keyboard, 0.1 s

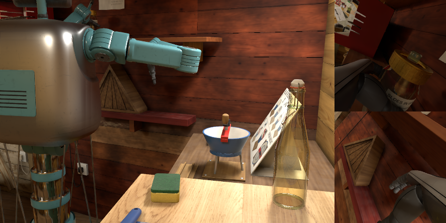R -73 159 1592, 8 93 35, -15 -34 93, 89, tips 16 -5 124, 21 98 126, 4 98 125. L -452 -113 1919, 40 36 84, 90 0 -43, 95, tips 16 8 124, 21 -103 125, 3 -101 126. Base. Camera 462, 0 21 98, 100 1 0

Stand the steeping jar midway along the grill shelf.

L> a8 r2 s16 index -1 1 1
